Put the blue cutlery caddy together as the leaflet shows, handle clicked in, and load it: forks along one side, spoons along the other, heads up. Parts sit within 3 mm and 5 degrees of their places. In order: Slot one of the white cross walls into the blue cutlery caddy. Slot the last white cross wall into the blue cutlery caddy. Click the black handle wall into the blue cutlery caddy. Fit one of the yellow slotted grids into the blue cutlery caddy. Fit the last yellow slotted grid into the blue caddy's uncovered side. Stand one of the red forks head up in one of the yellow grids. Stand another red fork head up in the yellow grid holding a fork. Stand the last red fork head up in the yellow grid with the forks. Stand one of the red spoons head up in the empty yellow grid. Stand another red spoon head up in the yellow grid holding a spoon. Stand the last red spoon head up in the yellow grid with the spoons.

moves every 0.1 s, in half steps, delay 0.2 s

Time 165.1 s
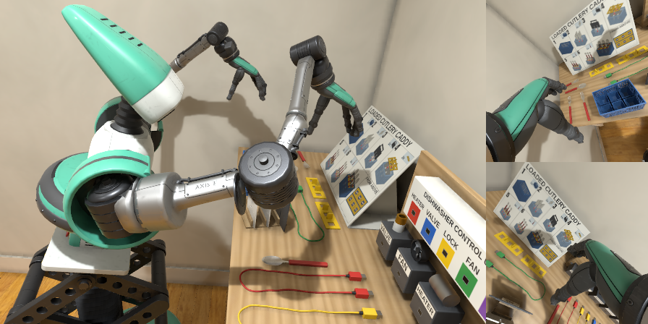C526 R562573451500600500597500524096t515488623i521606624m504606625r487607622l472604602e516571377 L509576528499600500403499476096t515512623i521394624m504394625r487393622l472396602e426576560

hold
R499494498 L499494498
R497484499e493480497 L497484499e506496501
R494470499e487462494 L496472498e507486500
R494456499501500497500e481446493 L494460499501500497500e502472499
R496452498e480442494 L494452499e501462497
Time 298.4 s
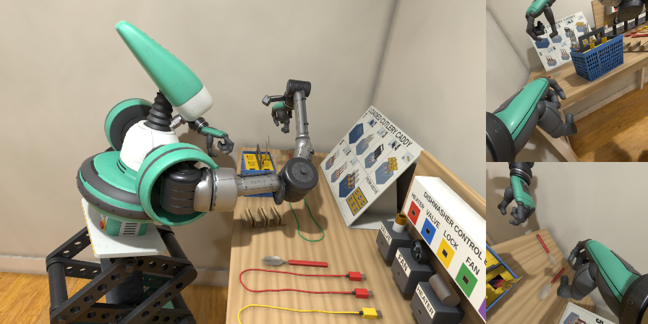C526 R543607537516598516466490593020t517522606i517571608m506544574r490540566l479539559e542607438 L490644547529587461408536513020t516477607i517429608m506457574r490459566l479460559e386655553

R496496498e501520516
L499494498
hold
hold
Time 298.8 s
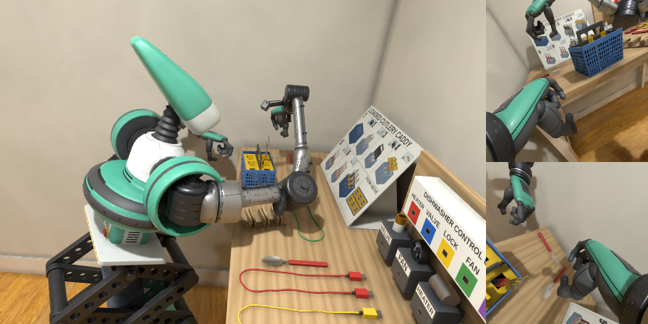C526 R543609537517597516466490593020t517522606i517571608m506544574r490540566l479539559e544616443 L490647547529587461408537513020t516477607i517429608m506457574r490459566l479460559e388663555

R505514508498500504500t500501500i500499500
R511524517497502509500t500502499i500498499
R516544532495504515500t500505499i500496499m500500497r500500498l500500498 L500502500
R522562545494508520500t500501500i500499500m500499500r500499500l500500501
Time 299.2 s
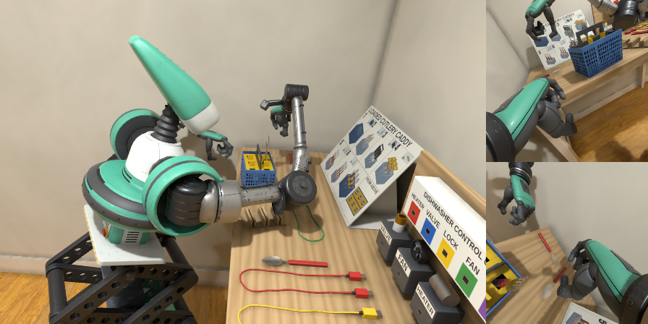C526 R543610537516597516466491593020t517523606i517571608m506544574r490540566l479539559e543616443 L490646547529587461408537514020t516477607i517429608m506457574r490459566l479460559e388662555

R522576555493514519500i500501501m500500501r500500501l500500501
R520576561492518517500r500500501
R514568565492524513500i500501500
R510560570490532507500
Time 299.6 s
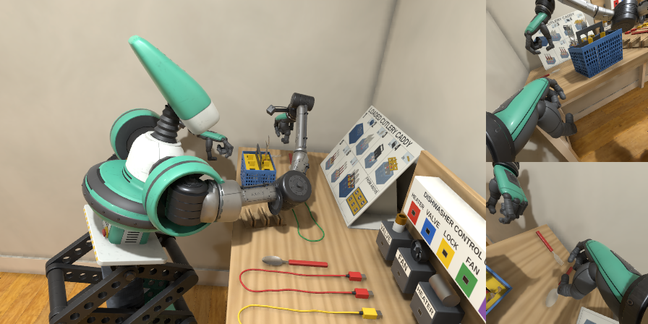C526 R546621546504599511472491596016t517525606i517569607m506543574r490540566l479539560e540619449 L490647547529587461408537513020t516477607i517429608m506457574r490459566l479460559e388662555

R504544572491534501500e471478550
R500530567492534498500e470464546
R498514549493528497500e475462535
R499504532496518498500e480470525
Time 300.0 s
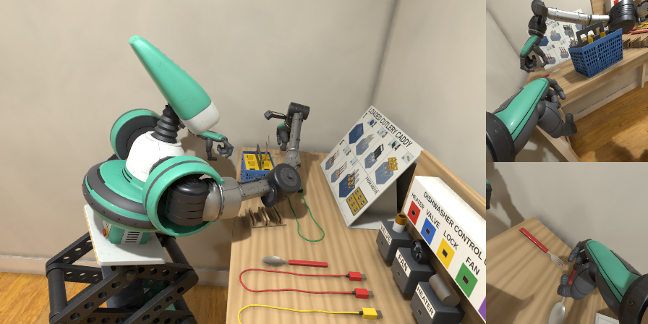C526 R548634559499600503492497600017t517524606i517570608m506544575r490540566l479539560e535618459 L490647547529587461408537513020t516477607i517429608m506457574r490459566l479460559e388663555

R500498514499510498500
hold
hold
hold
